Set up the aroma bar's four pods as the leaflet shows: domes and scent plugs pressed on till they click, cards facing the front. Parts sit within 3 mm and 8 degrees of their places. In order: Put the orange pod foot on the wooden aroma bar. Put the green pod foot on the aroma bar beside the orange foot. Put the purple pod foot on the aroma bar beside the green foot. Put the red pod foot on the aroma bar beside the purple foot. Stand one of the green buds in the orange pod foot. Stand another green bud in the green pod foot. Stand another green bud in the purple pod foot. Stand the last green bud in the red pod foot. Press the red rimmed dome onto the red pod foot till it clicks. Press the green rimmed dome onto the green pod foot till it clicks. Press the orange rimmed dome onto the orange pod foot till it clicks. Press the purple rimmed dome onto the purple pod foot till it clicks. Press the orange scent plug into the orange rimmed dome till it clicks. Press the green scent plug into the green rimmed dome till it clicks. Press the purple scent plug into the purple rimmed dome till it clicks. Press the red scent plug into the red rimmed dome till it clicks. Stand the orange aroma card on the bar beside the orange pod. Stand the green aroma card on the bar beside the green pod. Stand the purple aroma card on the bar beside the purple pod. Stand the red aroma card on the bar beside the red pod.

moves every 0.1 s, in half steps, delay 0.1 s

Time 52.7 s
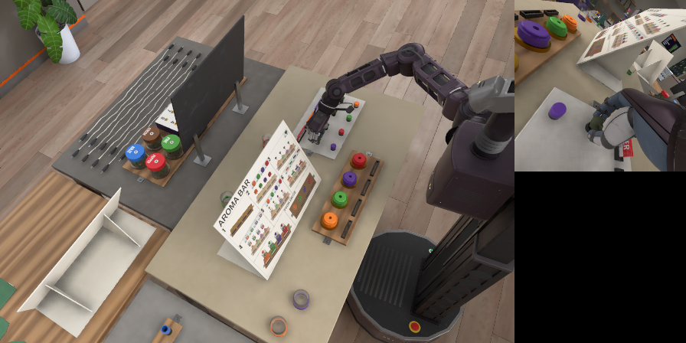C557 R535791473500600500430500428020t513523604i520555605m505557605r492534553l483533548e611724498

Rr500500498l500500498
Rr500500498l500500498
hold
R501488498r500500498l500500498
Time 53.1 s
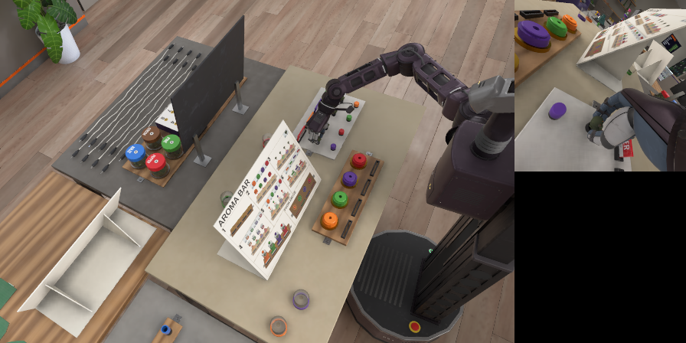C557 R535791473500600500430500428020t513523604i520555606m505556605r492534551l483533546e611724498

R502466496
R506448478
R516442448r500501499l500501499
R522452420
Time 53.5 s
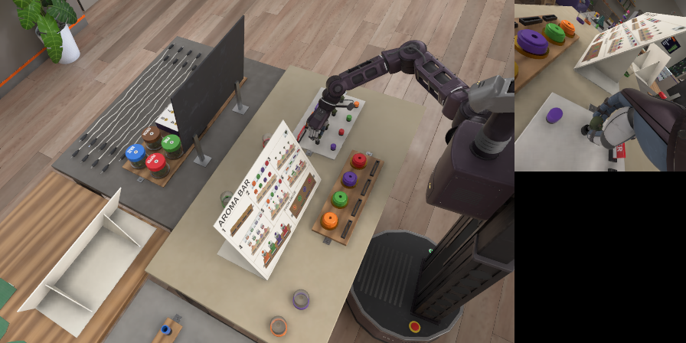C557 R536785472500600500430500428020t513523604i520555606m505556605r492533549l482533544e612721498

R528470403
R530484395e489462495
R530490395r499501499l500501499e477462492
R523490394
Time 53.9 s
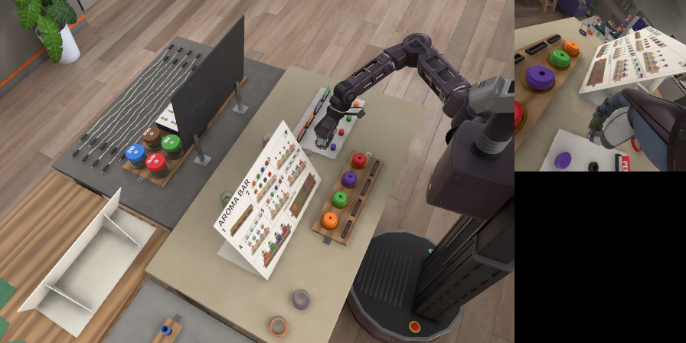C557 R541778454500600500430500428020t513523604i520555606m505556605r492534548l482534544e613713498

R519490390
R511492388
R501490390
R494490391
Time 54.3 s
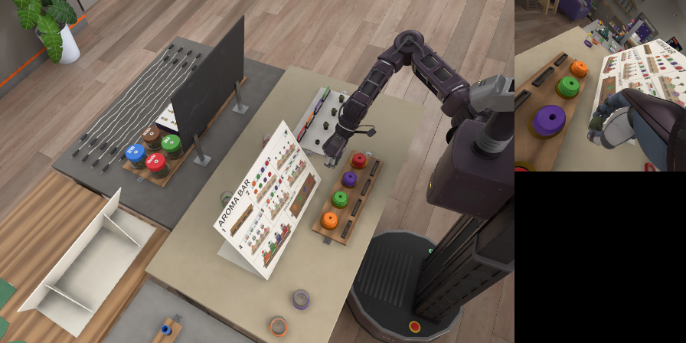C557 R546776432500600500431500428020t513523604i520555606m505556605r491535547l482535543e603709494

R487490392e422506450
R479490390e416504438
R473490392e418506430
R473496394e425512429
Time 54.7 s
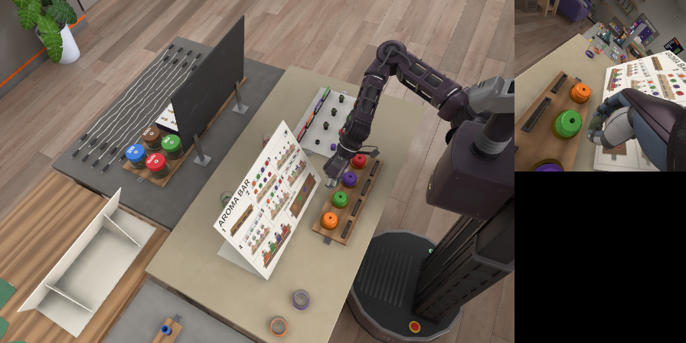C557 R544775410501600500430501428020t513523604i520555606m505556605r491535547l482535543e587710484

R473508399e430522423
R478520419e448526438
R488530450
R496532480
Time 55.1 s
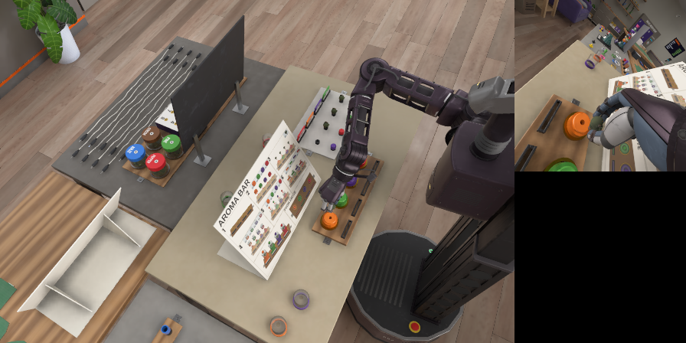C557 R538776390501600500430501428020t513523604i520555606m505556605r491535547l482535543e573713469

R500518496
R501506498
hold
hold
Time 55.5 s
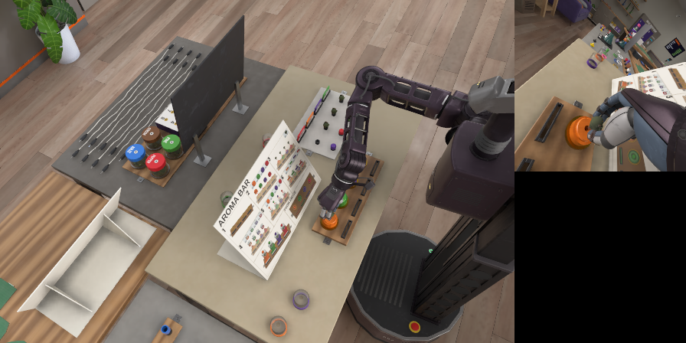C557 R538780387501600500430500428020t513523604i520555606m505556605r491535547l482535543e572717467

hold
R501502498499500502500
R500506496496500503500
R500510496
R501514498
